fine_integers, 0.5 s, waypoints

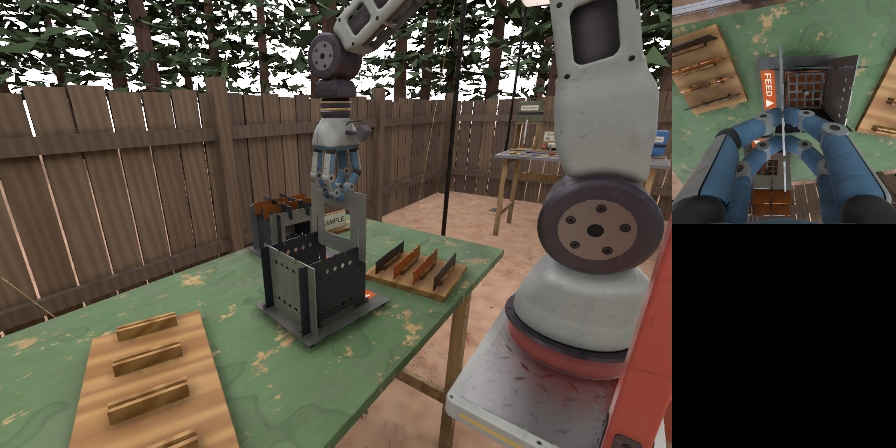R 713 42 253, 1 0 -100, 14 99 1, 0, tips 19 -6 145, 18 5 146, -18 5 146, -18 -6 146. Camera 274 558 414, 62 -72 -32, -76 -65 -2
71299,4187,25307,2214,31272,81,0,1852,-638,14528,1842,493,14575,-1842,506,14557,-1842,-626,14586

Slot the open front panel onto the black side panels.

71311,4184,19568,2217,31264,82,0,1752,1762,13027,1942,-3108,11975,-1742,-2993,12158,-1742,2974,12087
